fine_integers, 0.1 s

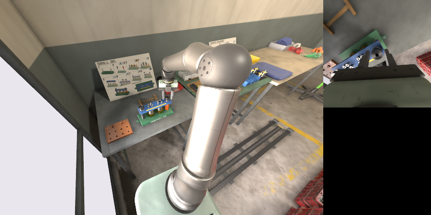R 500 -119 132, 0 0 -100, -36 -93 0, 43. Base. Head -22 46. Camera 7 120 599, 64 -26 -72, -37 -93 0
49999,-11949,13157,30885,-5716,-72,4267,0,0,0,-3809,8032

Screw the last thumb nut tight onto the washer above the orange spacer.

49998,-11947,13157,31347,1788,-68,4267,5,-13,0,-3794,8031
